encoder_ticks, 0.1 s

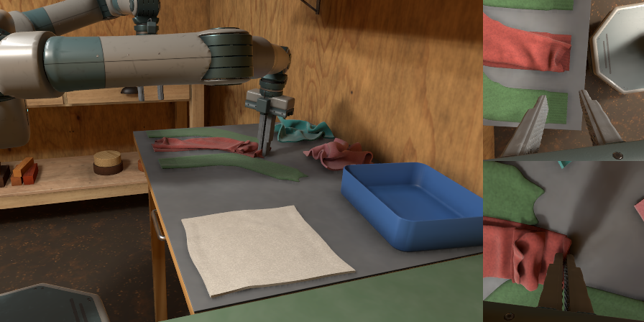R joints 96 32 -101 77 -79 82 18, 709 -209 815, -4 7 -100, 44 -90 -8, 4. L joints 107 28 -91 120 107 -84 1, 472 54 939, -1 -9 -100, -100 0 1, 48. Torso joints 567. Base. Camera 76 -1135 1203, 48 80 -35, 86 -51 3
3136,2408,896,2920,1147,2976,2248,4,3267,2370,1013,3414,3261,1095,2064,48,567,0,0,2048

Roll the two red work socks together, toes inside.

3137,2406,893,2923,1144,2976,2252,3,3267,2370,1013,3414,3261,1095,2064,48,567,0,0,2048
